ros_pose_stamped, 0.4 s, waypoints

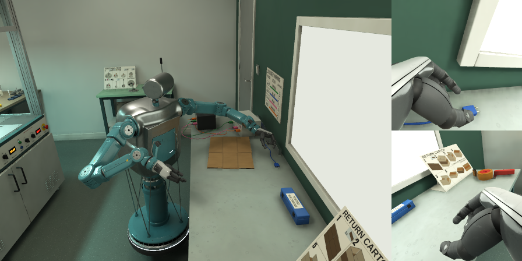R 550 -275 183, 45 68 -58, 84 -55 1, 22, tips 15 21 124, 16 73 125, 6 43 74. L 673 380 100, 52 -63 -57, -77 -64 0, 21, tips 15 -22 125, 15 -72 125, 7 -44 74. Base. Camera 1299 -1043 867, -60 70 -39, 77 63 -5
right_pose: {position: {x: 0.5503, y: -0.2746, z: 0.1835}, orientation: {x: -0.780, y: -0.424, z: -0.405, w: 0.217}}
right_gripper: {position: 0.0225}
right_thumb: {thumb_x: 0.0147, thumb_y: 0.0207, thumb_z: 0.1243}
right_index: {index_x: 0.0157, index_y: 0.0730, index_z: 0.1253}
right_middle: {middle_x: 0.0060, middle_y: 0.0434, middle_z: 0.0740}
left_pose: {position: {x: 0.6725, y: 0.3803, z: 0.1003}, orientation: {x: 0.802, y: -0.376, z: 0.419, w: 0.198}}
left_gripper: {position: 0.0214}
left_thumb: {thumb_x: 0.0152, thumb_y: -0.0217, thumb_z: 0.1249}
left_index: {index_x: 0.0152, index_y: -0.0724, index_z: 0.1255}
left_middle: {middle_x: 0.0066, middle_y: -0.0437, middle_z: 0.0736}
base: {forward: 0.0000, left: 0.0000, turn_left: 0.000}

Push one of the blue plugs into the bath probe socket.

right_pose: {position: {x: 0.5505, y: -0.2740, z: 0.1832}, orientation: {x: -0.780, y: -0.424, z: -0.406, w: 0.217}}
right_gripper: {position: 0.0223}
right_thumb: {thumb_x: 0.0148, thumb_y: 0.0202, thumb_z: 0.1238}
right_index: {index_x: 0.0156, index_y: 0.0728, index_z: 0.1253}
right_middle: {middle_x: 0.0059, middle_y: 0.0436, middle_z: 0.0736}
left_pose: {position: {x: 0.7218, y: 0.3653, z: 0.0403}, orientation: {x: 0.802, y: -0.376, z: 0.420, w: 0.197}}
left_gripper: {position: 0.0212}
left_thumb: {thumb_x: 0.0151, thumb_y: -0.0222, thumb_z: 0.1248}
left_index: {index_x: 0.0151, index_y: -0.0725, index_z: 0.1254}
left_middle: {middle_x: 0.0066, middle_y: -0.0437, middle_z: 0.0729}
base: {forward: -0.0001, left: 0.0001, turn_left: 0.000}
